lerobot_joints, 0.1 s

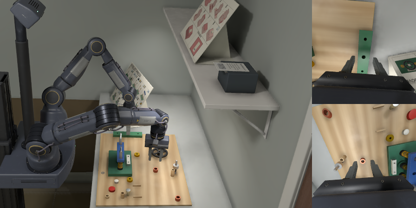R joints 5 56 31 73 -48 70 -45, 573 -108 111, 0 0 -100, -99 13 1, 40. L joints 0 38 -7 105 -26 37 13, 456 246 48, 0 0 -100, 3 100 0, 55. Torso joints 521. Base. Camera 354 -1588 1190, 12 88 -47, 99 -9 8
{"right_j1.pos": 5.0, "right_j2.pos": 56.2, "right_j3.pos": 30.9, "right_j4.pos": 72.7, "right_j5.pos": -48.1, "right_j6.pos": 70.3, "right_j7.pos": -45.0, "right_grip.pos": 36, "left_j1.pos": 0.3, "left_j2.pos": 38.5, "left_j3.pos": -7.4, "left_j4.pos": 105.0, "left_j5.pos": -25.9, "left_j6.pos": 37.3, "left_j7.pos": 13.2, "left_grip.pos": 50, "t1.pos": 521.3, "forward.pos": 0.0, "left.pos": 0.0, "turn_left.pos": 0.0}

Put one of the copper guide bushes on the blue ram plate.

{"right_j1.pos": 7.6, "right_j2.pos": 59.5, "right_j3.pos": 29.6, "right_j4.pos": 63.6, "right_j5.pos": -48.1, "right_j6.pos": 72.1, "right_j7.pos": -51.3, "right_grip.pos": 36, "left_j1.pos": 0.3, "left_j2.pos": 38.5, "left_j3.pos": -7.4, "left_j4.pos": 105.0, "left_j5.pos": -25.9, "left_j6.pos": 37.3, "left_j7.pos": 13.2, "left_grip.pos": 50, "t1.pos": 521.3, "forward.pos": 0.0, "left.pos": -0.1, "turn_left.pos": 0.0}
